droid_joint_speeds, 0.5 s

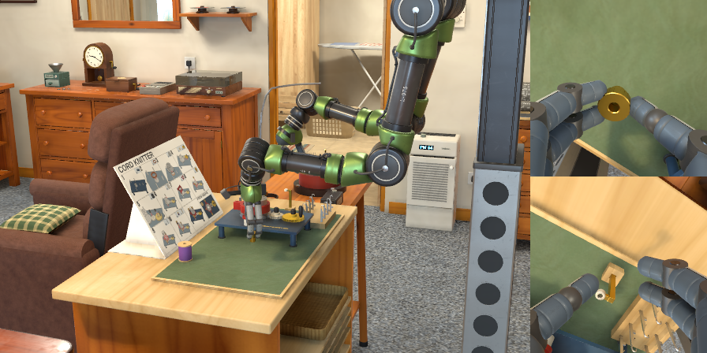R joints 14 9 92 30 -75 129, 563 -290 146, 0 0 -100, -82 -57 0, 31, tips 0 -25 145, 12 24 146, -12 24 146. L joints 4 3 93 31 -79 117, 511 207 103, -4 7 -100, 53 -84 -8, 17, tips 0 16 145, 12 -18 147, -12 -18 147. Torso joints 804. Base. Camera -162 1936 795, 33 -90 -28, -94 -34 -1

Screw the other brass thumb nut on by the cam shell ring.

[0.00, 0.00, 0.00, 0.00, 0.00, 0.00, 0.75, 0.000, 0.000, 0.000, 0.000, 0.000, 0.000, 0.000, 0.000, 0.000, -0.49, 0.31, -0.21, -0.49, 0.28, 1.04, 0.98, 0.000, 0.000, 0.000, 0.000, 0.000, 0.000, 0.000, 0.000, 0.000, 0.000, 0.000, 0.000, 0.000]
